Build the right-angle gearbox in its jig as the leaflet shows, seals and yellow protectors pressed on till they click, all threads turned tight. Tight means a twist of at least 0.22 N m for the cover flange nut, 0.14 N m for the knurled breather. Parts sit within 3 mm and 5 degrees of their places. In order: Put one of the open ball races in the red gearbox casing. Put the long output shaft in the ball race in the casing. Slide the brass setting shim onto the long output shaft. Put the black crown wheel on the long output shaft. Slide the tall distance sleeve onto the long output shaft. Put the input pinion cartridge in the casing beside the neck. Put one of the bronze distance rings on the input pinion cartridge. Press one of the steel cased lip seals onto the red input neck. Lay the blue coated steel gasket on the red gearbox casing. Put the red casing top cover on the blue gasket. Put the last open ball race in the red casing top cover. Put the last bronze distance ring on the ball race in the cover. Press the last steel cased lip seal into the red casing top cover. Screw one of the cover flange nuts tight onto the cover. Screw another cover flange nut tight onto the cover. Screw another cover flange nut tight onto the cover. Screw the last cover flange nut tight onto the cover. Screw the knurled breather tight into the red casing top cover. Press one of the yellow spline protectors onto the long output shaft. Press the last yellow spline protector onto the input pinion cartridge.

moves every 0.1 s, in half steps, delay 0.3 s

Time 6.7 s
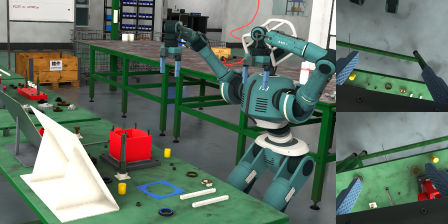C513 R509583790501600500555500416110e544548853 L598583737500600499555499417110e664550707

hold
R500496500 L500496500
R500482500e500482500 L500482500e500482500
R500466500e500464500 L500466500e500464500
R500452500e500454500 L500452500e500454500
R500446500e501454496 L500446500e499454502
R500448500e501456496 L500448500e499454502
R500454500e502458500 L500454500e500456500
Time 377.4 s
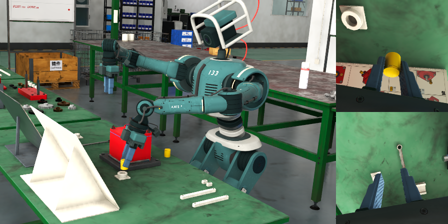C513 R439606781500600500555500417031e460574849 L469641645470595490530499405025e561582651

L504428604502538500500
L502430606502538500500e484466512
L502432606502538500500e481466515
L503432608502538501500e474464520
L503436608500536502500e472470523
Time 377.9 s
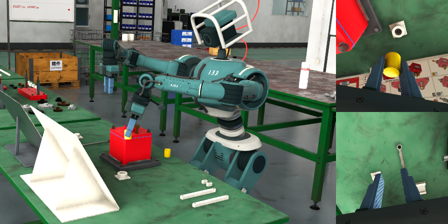C513 R439606781500600500555500417031e460574849 L469621672469595501497500400025e559574652

L503438608501536504500e467472526
L502450598501532504500
L501466584501526504500
L501486557500520502500
L500500535502512501500
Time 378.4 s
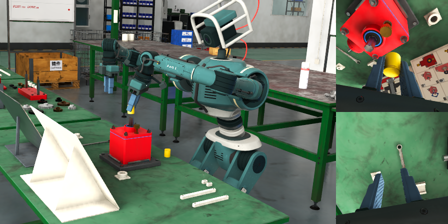C513 R439606781500600500555500417031e460574849 L470605699469594512465500406025e552566658

L499506515502506501500
hold
hold
hold
L500514498
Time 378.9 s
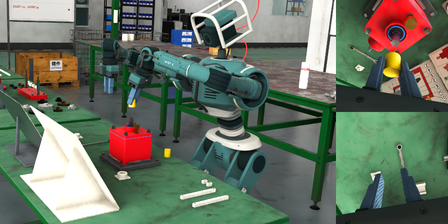C513 R439606781500600500555500417031e460574849 L469603708469594516455500411025e549566660

L499530496502500500500
L499548496504500499500
L500554498
L500546498
L500530500e501508498
L500516500
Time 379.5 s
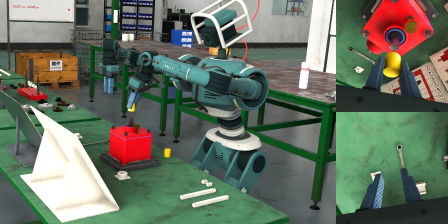C513 R439606781500600500555500417031e460574849 L469611708469594517455502411025e549571659

hold
hold
hold
hold
L500512498
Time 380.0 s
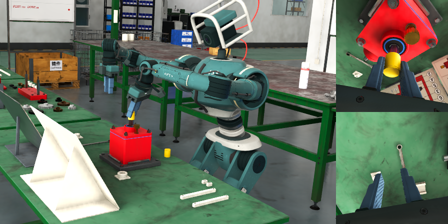C513 R439606781500600500555500417031e460574849 L469617708470594517455502411025e550572658

L500524498
L498534499
L498534499
L498532499500498500500
L500532498
L500534498
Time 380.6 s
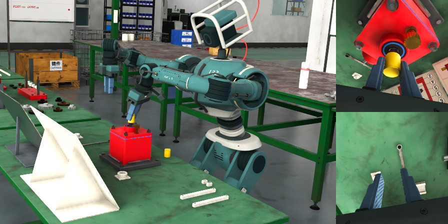C513 R439606781500600500555500417031e460574849 L469621708469594518455502411025e550575658

L500530498
L498522499
L498512499
L498502499
L500494498
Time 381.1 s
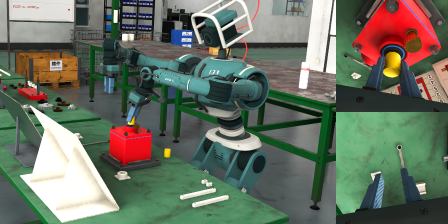C513 R439606781499600500555500417031e460574849 L470621708468593518455502410025e550576657

L500492498
hold
hold
L500492498501500498516
hold
hold
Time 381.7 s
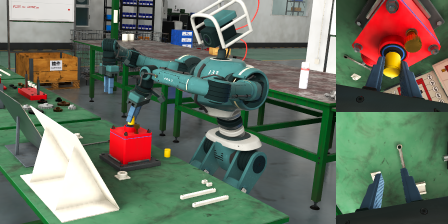C513 R439606781500600500555500417031e460574849 L469621708469594517455501411025e550575658

hold
L499500502500500500500
hold
L500500500
hold
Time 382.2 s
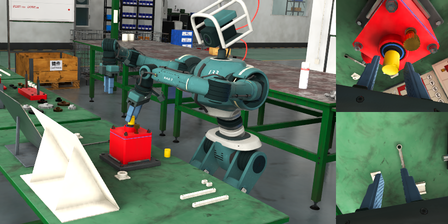C513 R439606781500600500555500417031e460574849 L469620708470594518455502411041e550575658

hold
R513506493498494500513 L500488500
R527512483496488499500 L500474500
R549520472494480499500 L503458497500496498500e501472504
R569528459492474500500 L510454491501492496500e508468500
R585536451488466501500 L530456470502482491500
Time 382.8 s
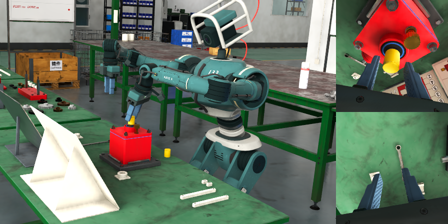C513 R441608779500600499559499419044e460574849 L469618708469594517455502410041e549574658

R596540445486462501500 L551464447503472487500
R599542440486460503500 L572474428504462483500
R599544440486460503500 L583482415504458481500
R599546442486460503500 L588490410503454479500e579488467
R599546442485460506500 L588494410501454479500
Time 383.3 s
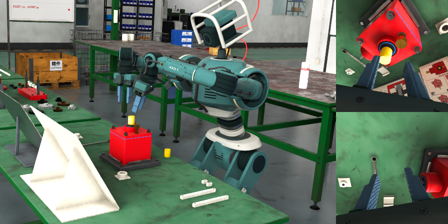C513 R463617767500599489580494441044e458577846 L479608698475596514475507404041e558568654

R597546442485460506500e481516435 L588496410499454480500
R597548440485460508500e480518423 L589498407498454482500
R595550441486460509500e483520409 L591500405496452482500
R592550444486462509500 L587502408496454482500
R580550448487466507500 L581504415496456482500
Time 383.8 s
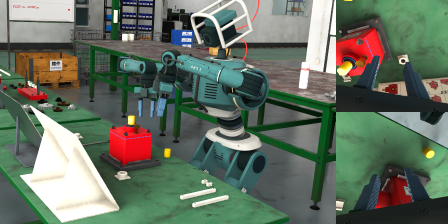C513 R489629751501597477596493475044e453582830 L503606674487599507518509402041e580567647

R565548454489470507500 L569504426495462487500e559502497
R542538468491478506500 L551504447496472491500
R520526481495488505500 L533502466496482493500
R506514492497494503500 L517500484
R501506498498498500500
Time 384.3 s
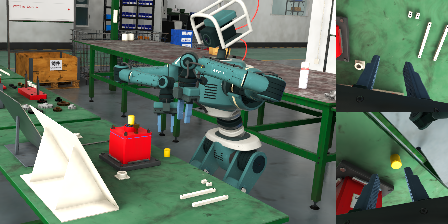C513 R509642739502594467600499504044e452589808 L523606654498600501552502415041e597569645

L500500500500500500500
R500500500
R500500498
R499508496
R498520492
R499540486
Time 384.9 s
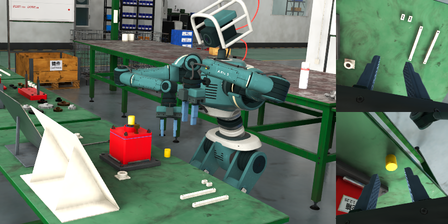C513 R510644738502594466600500506044e453591807 L525606652500600500556500417041e598569645

R497554478
R498562476
R501560477
R500546484
R500530490
